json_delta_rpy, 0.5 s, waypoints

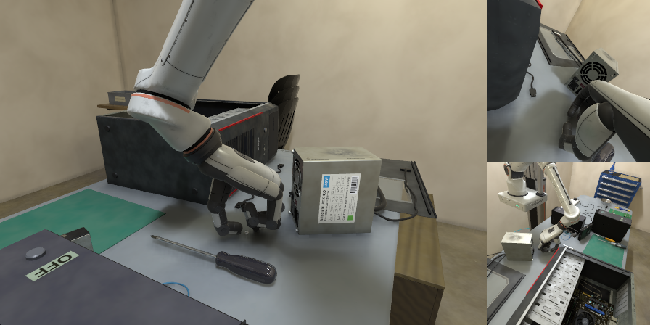R 371 548 4, 0 1 -100, 71 -71 -1, 6, tips 24 47 154, 25 86 157, 9 62 105, -14 57 94, -30 56 84. Camera -50 318 314, 82 46 -33, 49 -87 -1

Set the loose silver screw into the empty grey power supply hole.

{"arm": {"position": {"x": -0.2, "y": 0.0, "z": -0.2}, "grip": 0.00, "thumb": {"thumb_x": 0.0, "thumb_y": 6.7, "thumb_z": 0.0}, "index": {"index_x": 1.2, "index_y": -7.8, "index_z": -0.7}, "middle": {"middle_x": -0.1, "middle_y": -0.1, "middle_z": 0.0}, "ring": {"ring_x": -0.1, "ring_y": 0.1, "ring_z": 0.2}, "little": {"little_x": 0.1, "little_y": 0.0, "little_z": -0.1}}}
